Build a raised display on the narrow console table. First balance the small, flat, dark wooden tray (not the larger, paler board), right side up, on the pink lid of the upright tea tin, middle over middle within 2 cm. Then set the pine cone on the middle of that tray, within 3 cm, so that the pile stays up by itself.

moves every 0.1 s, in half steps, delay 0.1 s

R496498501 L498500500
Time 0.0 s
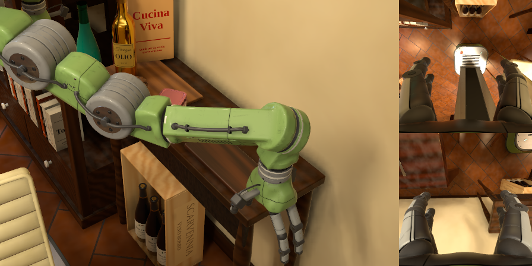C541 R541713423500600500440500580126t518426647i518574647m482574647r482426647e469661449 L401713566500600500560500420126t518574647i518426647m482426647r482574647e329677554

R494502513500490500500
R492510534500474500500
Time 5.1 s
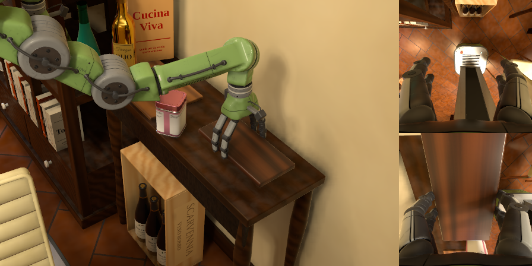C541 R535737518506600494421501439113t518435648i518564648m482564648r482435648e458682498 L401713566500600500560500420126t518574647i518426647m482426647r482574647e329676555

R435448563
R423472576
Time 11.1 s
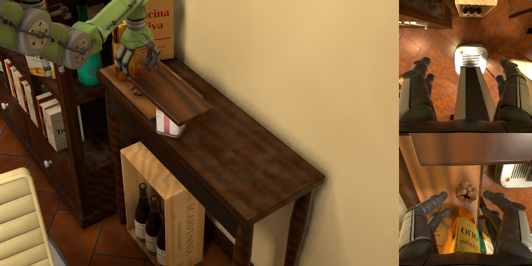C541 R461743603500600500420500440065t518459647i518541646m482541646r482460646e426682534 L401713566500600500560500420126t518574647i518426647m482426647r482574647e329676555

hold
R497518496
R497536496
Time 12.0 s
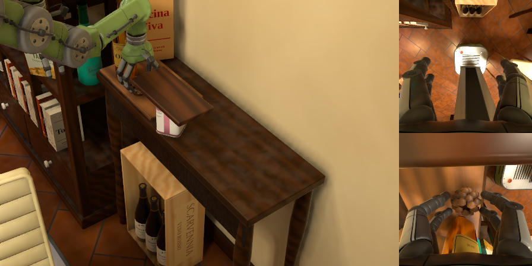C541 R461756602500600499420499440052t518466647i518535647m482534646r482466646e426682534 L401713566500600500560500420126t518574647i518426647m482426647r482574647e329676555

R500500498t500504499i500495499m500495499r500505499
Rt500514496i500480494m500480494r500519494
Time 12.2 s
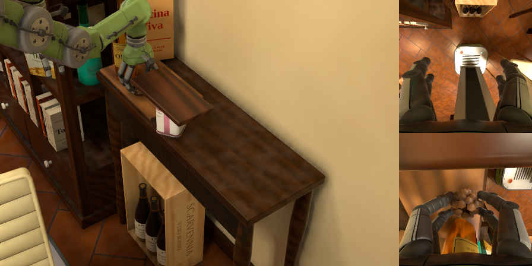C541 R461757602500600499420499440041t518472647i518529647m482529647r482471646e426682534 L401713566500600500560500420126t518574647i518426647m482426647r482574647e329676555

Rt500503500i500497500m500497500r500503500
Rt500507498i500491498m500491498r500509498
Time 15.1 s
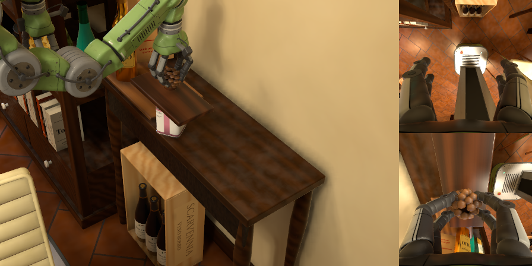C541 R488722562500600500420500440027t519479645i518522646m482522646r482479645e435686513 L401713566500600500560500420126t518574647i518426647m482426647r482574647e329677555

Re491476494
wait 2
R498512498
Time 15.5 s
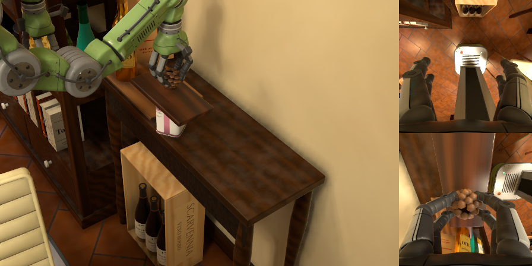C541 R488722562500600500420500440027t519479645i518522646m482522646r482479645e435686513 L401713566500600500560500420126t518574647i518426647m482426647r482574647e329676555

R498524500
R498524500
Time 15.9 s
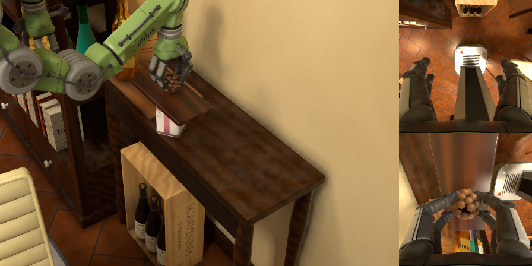C541 R488726562500600500420500440027t519479645i518522646m482522646r482479645e435688513 L401713566500600500560500420126t518574647i518426647m482426647r482574647e329677555

R498504498t500499500i500501500m500501500r500499500
Rt500499500r500499500
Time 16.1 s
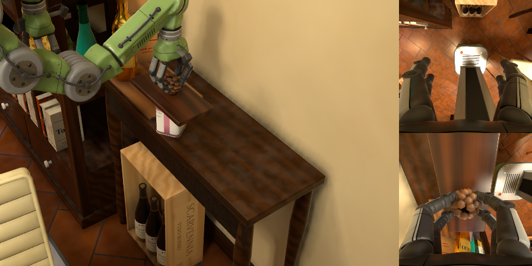C541 R488727562500600500420500440029t519478646i518523646m482522646r482478646e435689513 L401713566500600500560500420126t518574647i518426647m482426647r482574647e329677555

Rt500499500i500502500m500502500r500499500
Rt500498500i500502500m500502500r500498500
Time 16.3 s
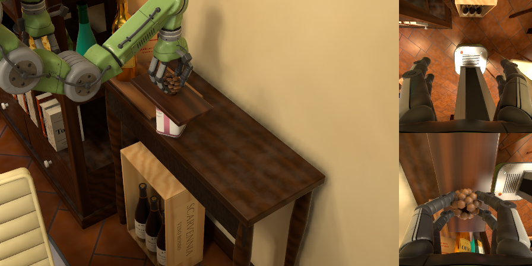C541 R488727562500600500420500440031t519477646i518524646m482524646r482476646e435689513 L401713566500600500560500420126t518574647i518426647m482426647r482574647e329676555

Rt500494500i500506500m500506500r500494500
Rt500490500i500509500m500509500r500490500
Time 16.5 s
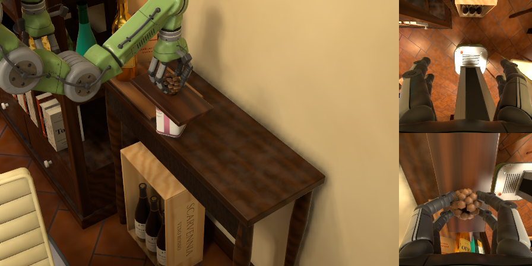C541 R488727562500600500420500440034t519475646i518525646m482525646r482475646e435689512 L401713566500600500560500420126t518574647i518426647m482426647r482574647e329677555

hold
hold
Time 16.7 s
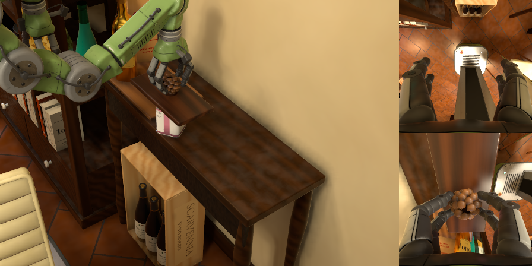C541 R488727562500600500420500440042t519471646i518529646m482529646r482471646e435689512 L401713566500600500560500420126t518574647i518426647m482426647r482574647e329677555

Ri500502501m500502501r500498501
R500494498t500497501i500503501m500504501r500497501
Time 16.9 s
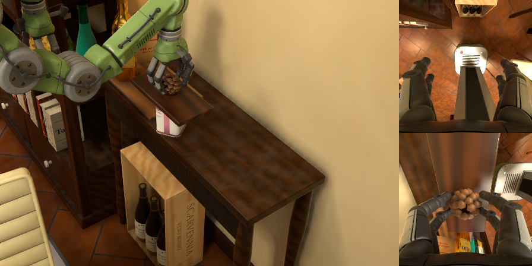C541 R488727562500600500420500440051t519466646i518534646m482533646r482466646e435689512 L401713566500600500560500420126t518574647i518426647m482426647r482574647e329676555

R500472498t500492500i500508500m500509500r500492500
R498444498t500487500i500513500m500513500r500487500
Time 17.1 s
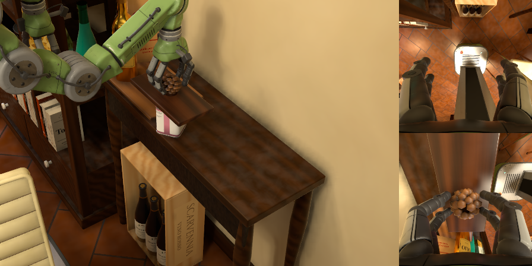C541 R488727562500600500420500440054t519465647i518535647m482535647r482465647e435689512 L401713566500600500560500420126t518574647i518426647m482426647r482574647e329676555

R495412497
R490398490
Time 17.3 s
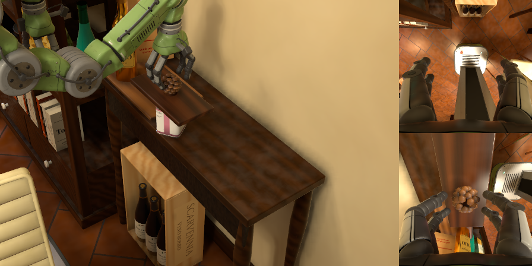C541 R488720562500600500420500440070t519457646i518543647m482543647r482457647e435686513 L401713566500600500560500420126t518574647i518426647m482426647r482574647e329676555

R470402469
R450420453
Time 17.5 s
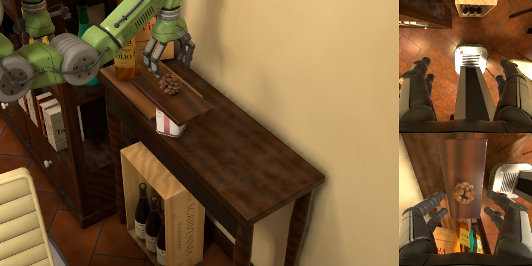C541 R487710561500600500420500440077t519453646i518547647m482547647r482453647e435677512 L401713566500600500560500420126t518574647i518426647m482426647r482574647e329676555

R441446446
R445470449
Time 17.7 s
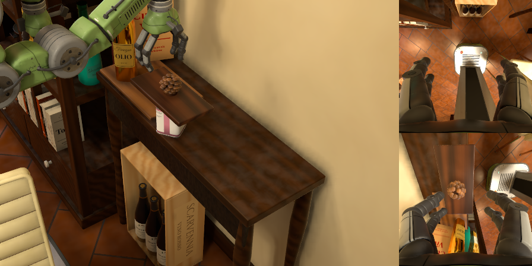C541 R481702556501600500420501440078t519453646i518547647m482547647r482453647e430669508 L401713566500600500560500420126t518574647i518426647m482426647r482574647e329676555

R465488468
R488496488
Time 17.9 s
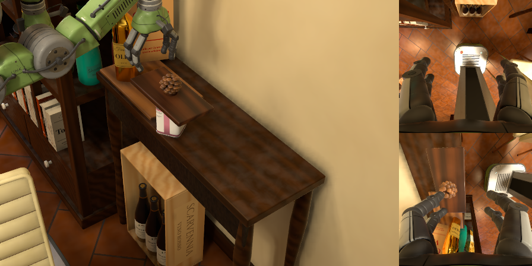C541 R476700551501600501420501440078t519453646i518547647m482547647r482453647e424666503 L401713566500600500560500420126t518574647i518426647m482426647r482574647e329676555

hold
hold
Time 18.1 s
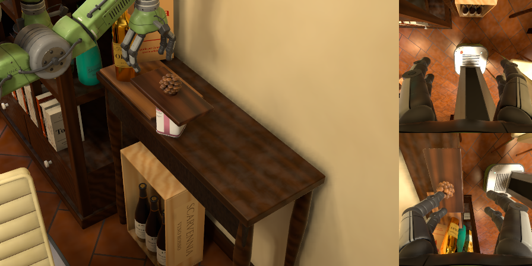C541 R475700550500600500420500440078t519453646i518547647m482547647r482453647e423665501 L401713566500600500560500420126t518574647i518426647m482426647r482574647e330676555

hold
hold
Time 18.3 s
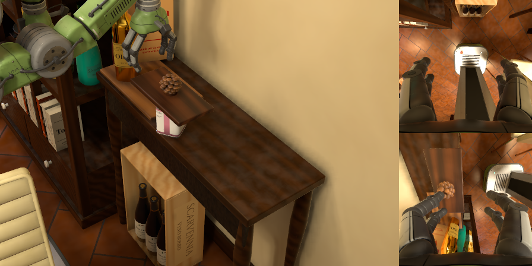C541 R476700551500600500420500440078t519453646i518547647m482547647r482453647e423665501 L401713566500600500560500420126t518574647i518426647m482426647r482574647e330676555

R495498497
hold
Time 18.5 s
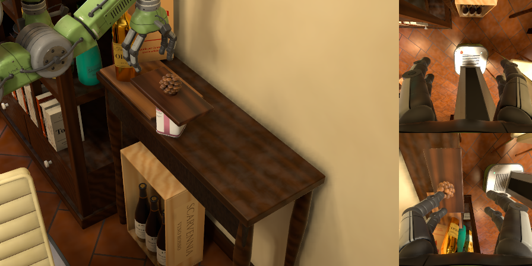C541 R476700550500600500420500440078t519453646i518547647m482547647r482453647e423665501 L401713566500600500560500420126t518574647i518426647m482426647r482574647e329676555

R498500498
hold
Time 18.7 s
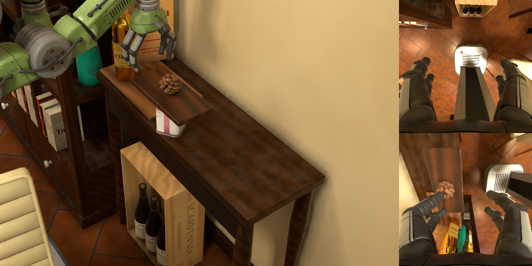C541 R475700550500600500420500440078t519453646i518547647m482547647r482453647e423665501 L401713566500600500560500420126t518574647i518426647m482426647r482574647e329677555

hold
R498498498
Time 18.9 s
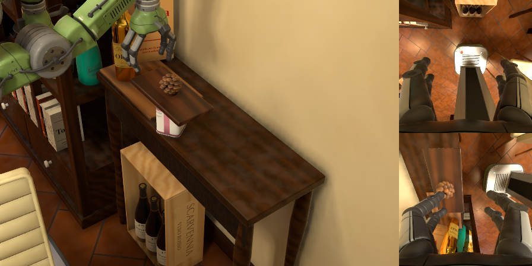C541 R475700550500600500420500440078t519453646i518547647m482547647r482453647e423665501 L401713566500600500560500420126t518574647i518426647m482426647r482574647e329677555

hold
hold
hold
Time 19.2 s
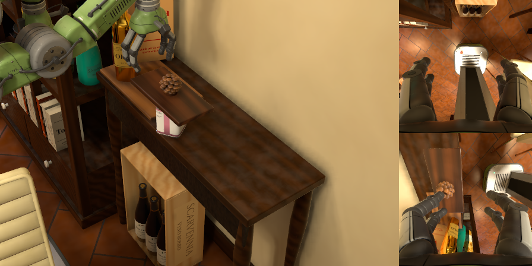C541 R475700550500600500420500440078t519453646i518547647m482547647r482453647e423665501 L401713566500600500560500420126t518574647i518426647m482426647r482574647e329676555

hold
hold
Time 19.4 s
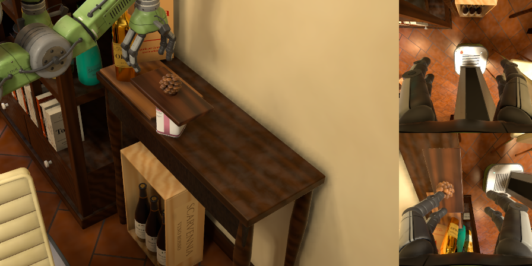C541 R475700550500600500420500440078t519453646i518547647m482547647r482453647e423665501 L401713566500600500560500420126t518574647i518426647m482426647r482574647e329676555

hold
hold
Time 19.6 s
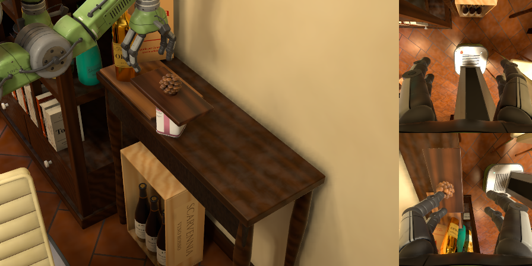C541 R475700550500600500420500440078t519453646i518547647m482547647r482453647e423665501 L401713566500600500560500420126t518574647i518426647m482426647r482574647e329677555

hold
hold
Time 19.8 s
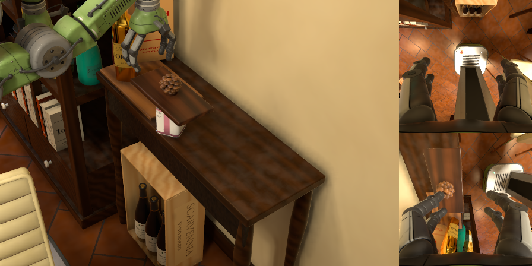C541 R475700550500600500420500440078t519453646i518547647m482547647r482453647e423665501 L401713566500600500560500420126t518574647i518426647m482426647r482574647e329677555

hold
hold
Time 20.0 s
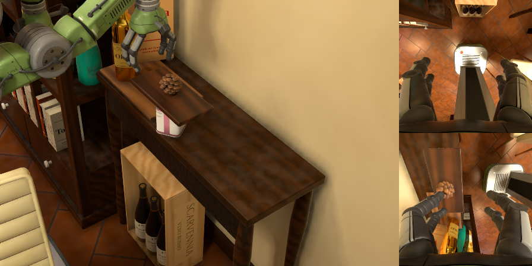C541 R475700550500600500420500440078t519453646i518547647m482547647r482453647e423665501 L401713566500600500560500420126t518574647i518426647m482426647r482574647e329677555

done
